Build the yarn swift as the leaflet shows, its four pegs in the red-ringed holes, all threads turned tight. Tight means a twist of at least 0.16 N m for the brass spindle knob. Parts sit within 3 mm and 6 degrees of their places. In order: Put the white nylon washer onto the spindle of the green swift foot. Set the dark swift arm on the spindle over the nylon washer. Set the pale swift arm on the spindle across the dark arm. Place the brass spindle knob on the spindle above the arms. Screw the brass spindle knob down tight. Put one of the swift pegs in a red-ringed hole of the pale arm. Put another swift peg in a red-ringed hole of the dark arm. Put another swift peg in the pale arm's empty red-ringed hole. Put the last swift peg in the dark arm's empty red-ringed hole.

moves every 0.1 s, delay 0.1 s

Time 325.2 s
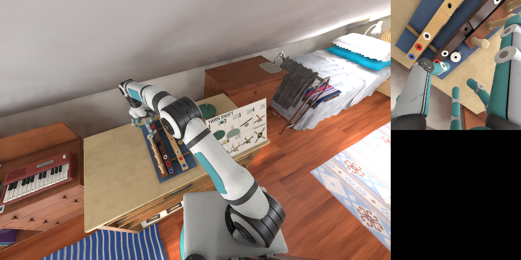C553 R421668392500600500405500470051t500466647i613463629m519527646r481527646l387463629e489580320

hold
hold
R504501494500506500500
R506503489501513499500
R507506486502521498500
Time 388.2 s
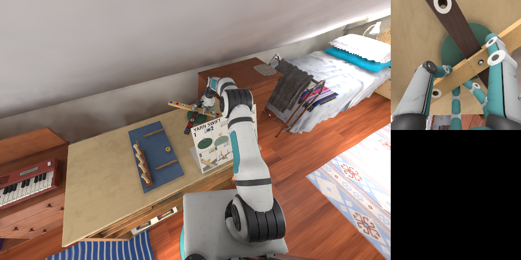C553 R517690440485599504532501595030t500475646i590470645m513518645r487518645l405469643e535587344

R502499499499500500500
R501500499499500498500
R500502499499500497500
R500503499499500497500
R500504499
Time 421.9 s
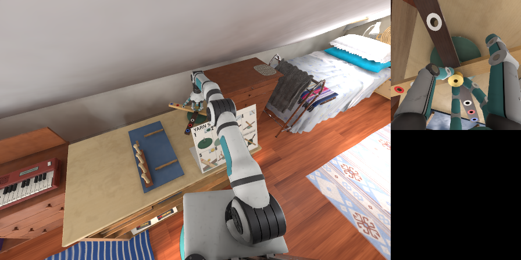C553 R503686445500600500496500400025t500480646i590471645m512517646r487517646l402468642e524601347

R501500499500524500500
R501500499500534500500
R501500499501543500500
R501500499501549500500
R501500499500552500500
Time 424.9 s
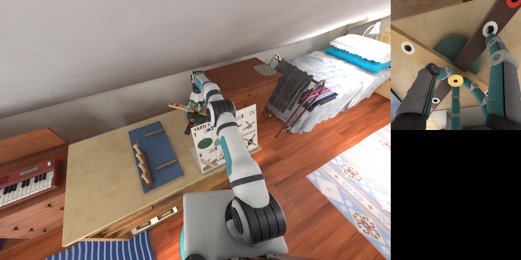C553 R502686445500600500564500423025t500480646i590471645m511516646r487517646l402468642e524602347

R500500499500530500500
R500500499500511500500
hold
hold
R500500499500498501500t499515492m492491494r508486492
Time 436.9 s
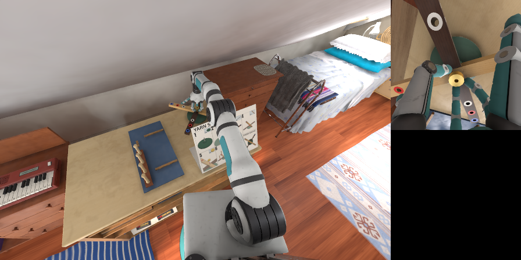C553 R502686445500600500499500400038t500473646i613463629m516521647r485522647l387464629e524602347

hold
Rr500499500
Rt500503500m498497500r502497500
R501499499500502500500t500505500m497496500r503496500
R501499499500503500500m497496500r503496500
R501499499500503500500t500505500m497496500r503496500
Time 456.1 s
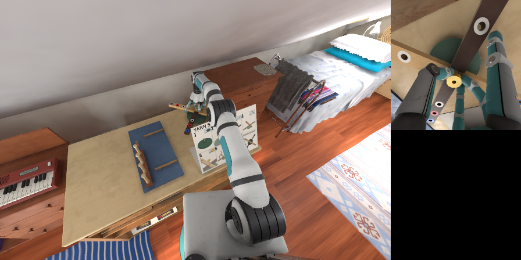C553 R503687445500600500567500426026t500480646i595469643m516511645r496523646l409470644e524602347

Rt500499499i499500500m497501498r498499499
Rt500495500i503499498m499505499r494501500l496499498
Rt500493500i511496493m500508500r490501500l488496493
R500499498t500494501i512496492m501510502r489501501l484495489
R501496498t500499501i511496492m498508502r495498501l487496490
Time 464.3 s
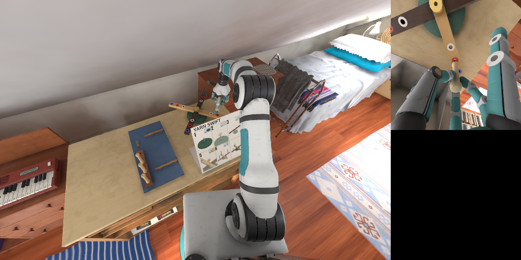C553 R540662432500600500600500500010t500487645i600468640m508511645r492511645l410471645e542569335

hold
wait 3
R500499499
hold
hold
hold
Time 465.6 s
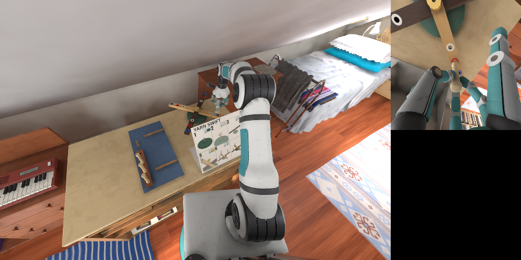C553 R540667431502600503600498500010t500487645i600468640m508511646r492511645l410471645e541567334

R501506500
R501504499
R501503498
R501504498
R501505499
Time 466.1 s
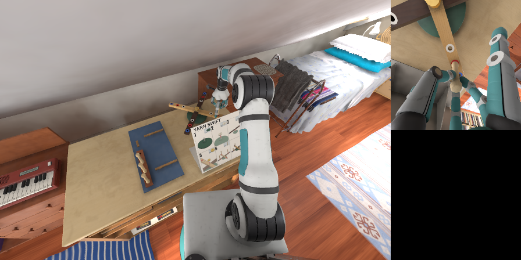C553 R540670431502600503600498500010t500487645i600468640m508511646r492511645l410471645e541568335

R501505500
R501504500
R501502499
R500502498
hold
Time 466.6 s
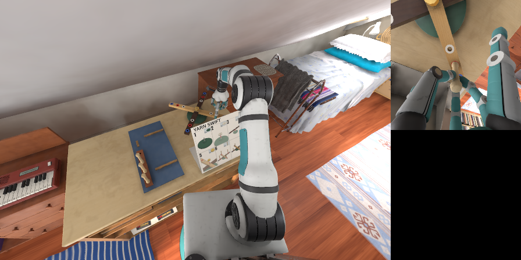C553 R540673431502600503600498500010t500487645i600468640m508511646r492511645l410471645e541569335

hold
hold
R501499499500501500500t500509495m496494496r505493495
R501499499500502500500t500501500m500499500r500499500
R501499499500502500500t500499500m500501500r500501500
Rm500501500r500501500
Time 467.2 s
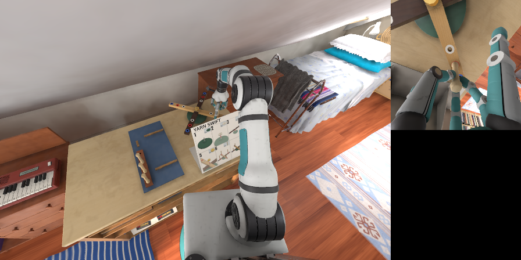C553 R540673431502600503600498498013t500486646i600468640m508511646r491512645l410471645e541570335

Rt500499499m500501499r500501499
Rm501501499r499501499
Rt500495500i501500499m503504500r497504500l498500499
Rt500490501i506498495m507508501r494508501l488496493
Ri505498496l485495491
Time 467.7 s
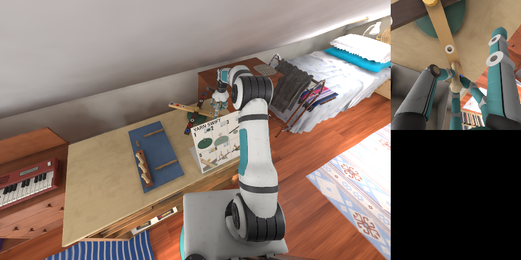C553 R540673431502600503600498497023t500480645i599468641m511516646r489516645l408470644e541570335

Rt500494501i512496490m504505501l485495490
R501497499i511496491r498502501l488496491
R501488499i508497494l491497493
R501475499m500501500l494498495
R500458499i504498496l497499497
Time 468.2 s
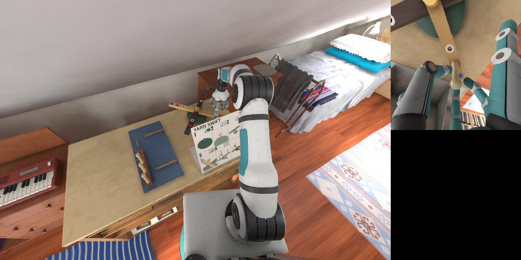C553 R540668431502600503600498497035t500475646i609465633m515520647r485521647l389464631e541568334

R496448496i504499496
R481454485
R465468473l499500499
R454483465
R450493462
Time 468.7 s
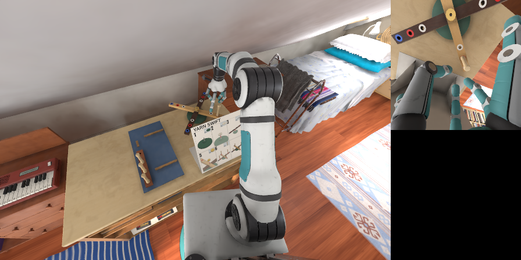C553 R526648421502600503600498497036t500475646i613464629m515521647r485521647l388464629e536555323

R449499462499500501500
R449500461
R450499461
R450499461
R450499462499500501500
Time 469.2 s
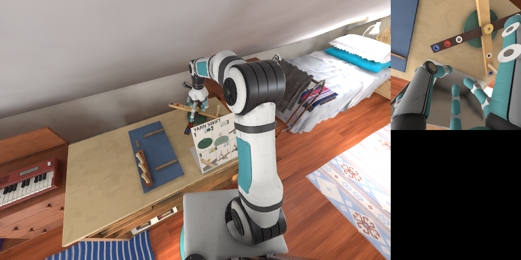C553 R498648401502600503600498497036t500475646i613464629m515521647r485521647l387464629e527546310

R450499462
R449499462
R449499461499500501500
R450499461
R450498462
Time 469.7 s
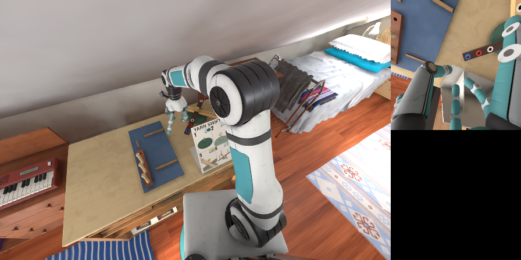C553 R470648381502600502600498497036t500475646i613464629m515521647r485521647l387464629e519543301

R450499462499500501500
R450499462
R450499462
R450499461499500501500
R450499461
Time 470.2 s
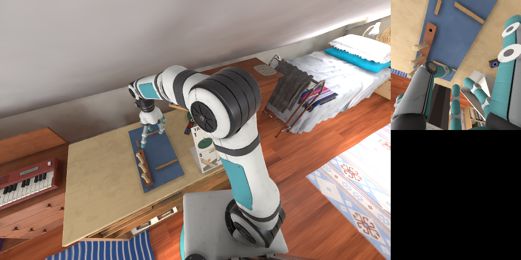C553 R442648360501600501600499497036t500475646i613464629m515521647r485521647l387464629e509545295

R451501462
R454512465
R461524470
R476538482
R491544492
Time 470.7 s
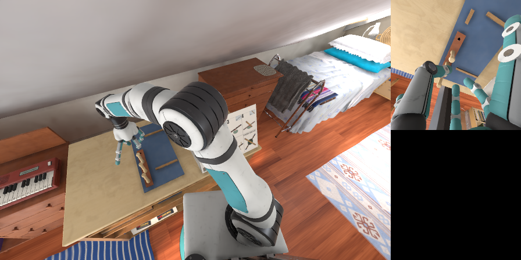C553 R420658344501600500600499497036t500475646i613464629m515521647r485521647l387464629e497551294

R499538498
R502525499
R502512499
R501503499500500501500
hold
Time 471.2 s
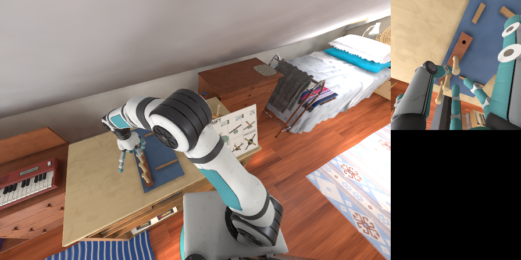C553 R419671343500600500600500497036t500475646i613464629m515521647r485521647l387464629e493555296

hold
hold
hold
R502498499
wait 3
R501509500
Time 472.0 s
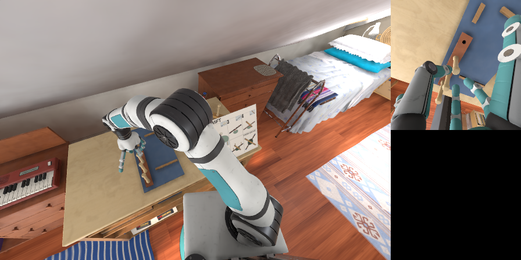C553 R419671344500600500600500497036t500475646i613464629m515521647r485521647l387464629e493555296

R501519500
R501524499
R500522499
R501518499
R501512499
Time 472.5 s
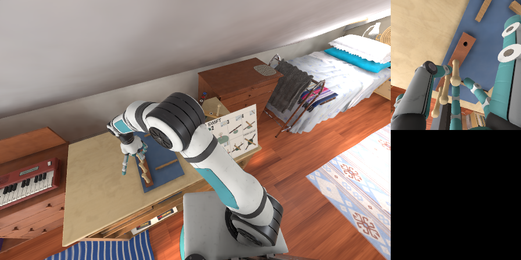C553 R419682344501600500600499497036t500475646i613464629m515521647r485521647l387464629e489560299

R501506499
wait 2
Rt500501500m499498500r501499500
Rt500505500m497495500r503496500
Rt500508500m495493500r505493500
Rt500510500m494491500r507491500
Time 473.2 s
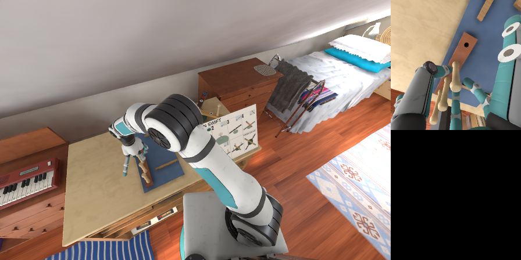C553 R419684344500600500600500497030t500477646i613464629m514519647r486519647l387464629e488560299

Rt500509500m495493500
Rt500505497i499500501m496495497r504495497l501500501
Rt500501500i500499500m499498499r501499499l500499500
Rt500505497i499500501m496495497r503495497l501500501
Rt500513493i495502504m492490494r507490494l505502505
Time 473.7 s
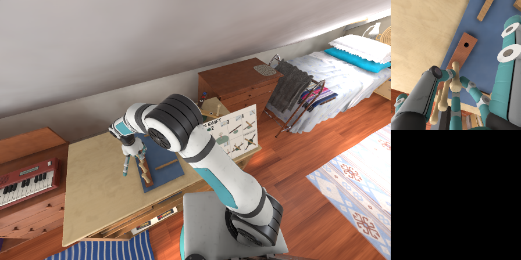C553 R419684344500600500600500497014t500485646i613463629m509512646r491512646l387463629e488560299

Rt500520487i494502505m488485489r511485489l506502505
R502497499t500520487i494502505m489485489r511485489l506502505
R502488500i494502505l506502505
R504476502t500519488i494502505l506502505
R514466511i494502504l506502505
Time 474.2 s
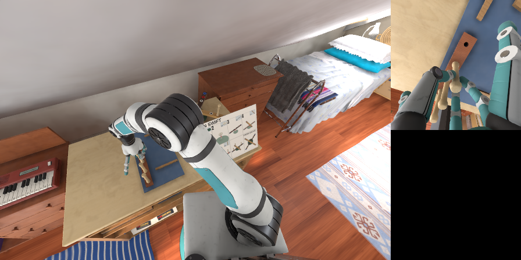C553 R420681344500600500600500497010t500487645i605466636m508511646r492511646l395466636e491558298

R526462522i494502504l506502504
R537470533i494502504l503501502
R545482539i493502504
R548491542i493502504l502501501
R548494543i494502503
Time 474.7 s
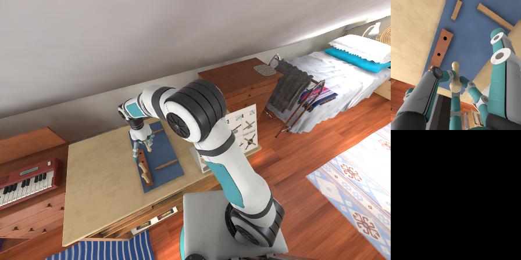C553 R437667360500600500600500497010t500487645i595469642m508511646r492511646l401468640e503551302

R548496542i495502503l503501502
R548495542r511486490l503501502
R548494542
R548495542
R548495543
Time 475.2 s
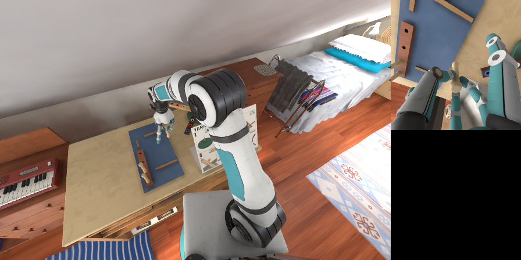C553 R462664383500600499600500497010t500487645i590471645m508511646r492511646l405469643e513551310

R548495542
R544495539
R539496534
R530497525
R520497516
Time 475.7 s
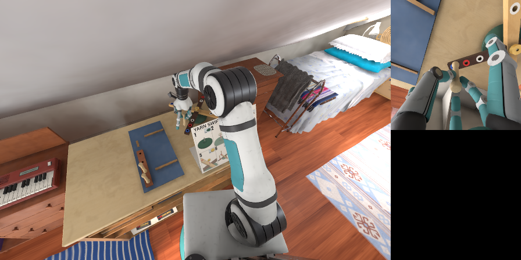C553 R485663404500600499600500497010t500487645i589471645m508511646r492511646l405469643e521556319

R510498507
hold
hold
hold
hold
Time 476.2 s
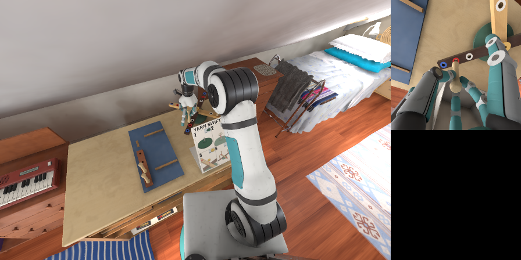C553 R489662407500600500600500497010t500487645i589471645m508511646r492511646l405469643e521556321

R503504498501500499500
R505509497
R504511497500500499500
R502510498
R501508499
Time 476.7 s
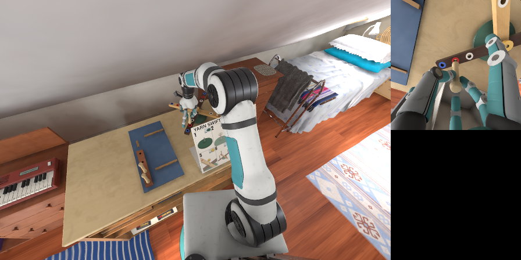C553 R490666407502600500600498497010t500487645i589471645m508511646r492511646l405469643e521557321

R501506499
R501505499
R501504499
R501504499
R501504499
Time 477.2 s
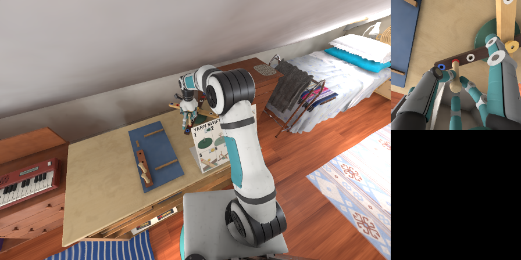C553 R490670407502600500600498497010t500487645i589471645m508511646r492511646l405469643e521558322

R501504499
R501504499
R501503499
R501502499
hold
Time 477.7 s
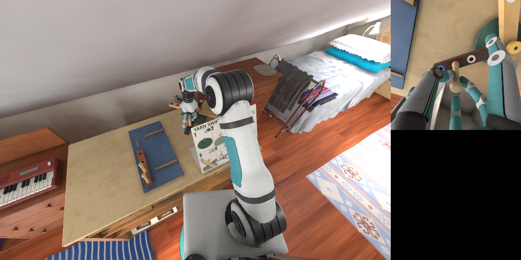C553 R490673407502600500600498497010t500487645i589471645m508511646r492511646l405469643e520559323

hold
hold
R507499498
R514498496
R523498495
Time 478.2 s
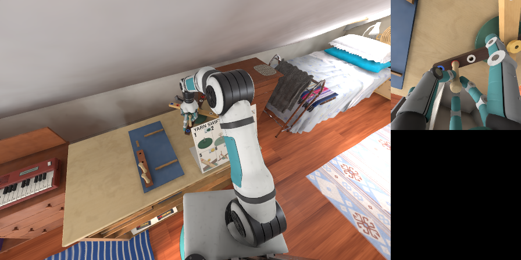C553 R492673406502600500600498497010t500487645i589471645m508511646r492511646l405469643e522558323

R529498495
R536499497m490484488r511485489
R541499500
R543498505
R543499509
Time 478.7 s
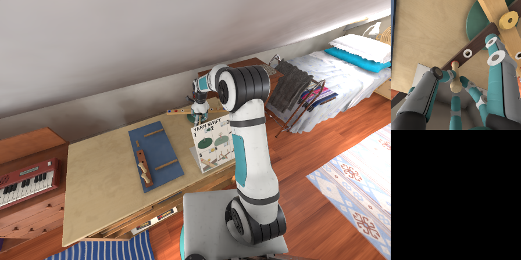C553 R511673406501600500600499497010t500487645i589471645m508510646r492511646l405469643e530555322

R541499515
R538499519
R536499523
R533499526
R528499528
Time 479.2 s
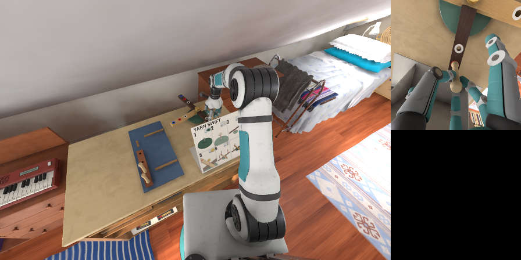C553 R531673417501600500600499497010t500487645i589471645m508510646r492511646l405469643e538560328

R523499528
R518499526
R513499522
R509499516
R506499511
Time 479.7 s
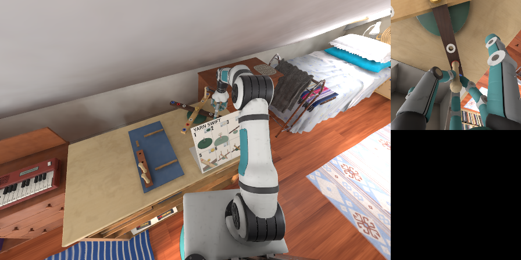C553 R540673430502600500600498497010t500487645i589471645m508510646r492511646l405469643e541570336

R503499506
hold
R501499499
hold
Rt500516490m490487491r509487491
R501499499500501500500t500507497m496494497r504494497
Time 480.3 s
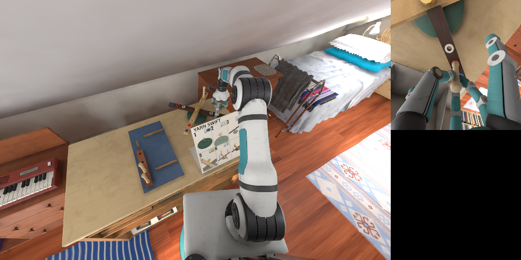C553 R541673432502600500600498497010t500487645i589471645m508510646r492511646l405469643e541572337

R501499499500503500500t500499500m501500500r500501500
hold
R500499499m500501499r500501499
Rt500500499m500501499r499500499
Rt500498499m501502499r498501499
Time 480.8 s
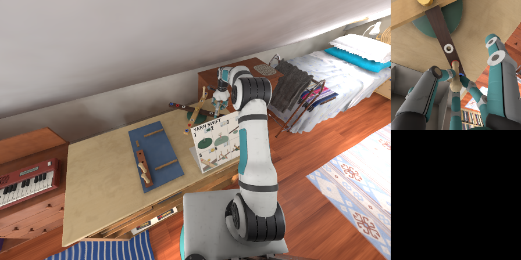C553 R541673432502600500600498495014t500485646i589471645m509512647r491513646l405469643e541572337

Rt500493500i506498497m504506500r496505500l496499497
Rt500489500i513496492m506508500r494508500l490497493
Rt500491501i513496492r495507501l486495490
Ri513496491l488496491
R501497499i512496491l491497492
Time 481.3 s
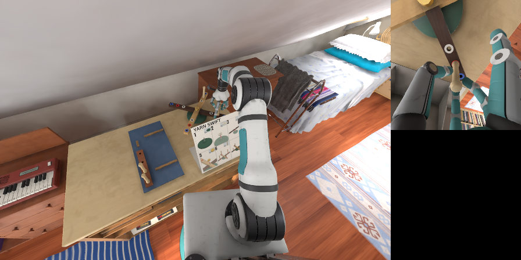C553 R540673432502600500600498495033t500475646i601467639m515519646r486519646l395466636e541572337

R501487499i510497492
R501474499
R500457498i503499497l498499498
R495447495
R478454484
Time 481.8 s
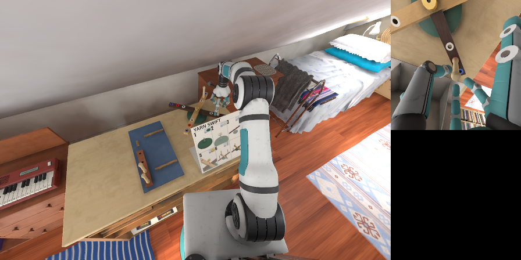C553 R540659432502600500600498495035t500474646i612464630m515520646r485520646l393465634e541566332

R461470472500499500500
R451485465
R448494462
R447499461499499501500
R447499461499498501500
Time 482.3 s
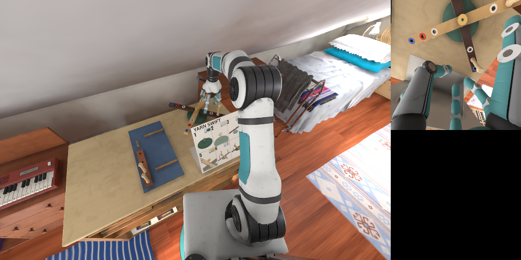C553 R514648414502600501600498496035t500474646i613464629m515521646r485520646l393465634e532552319

R447499462
R448499461500499501500
R449499460500498501500
R450499458
R451499457499499501500
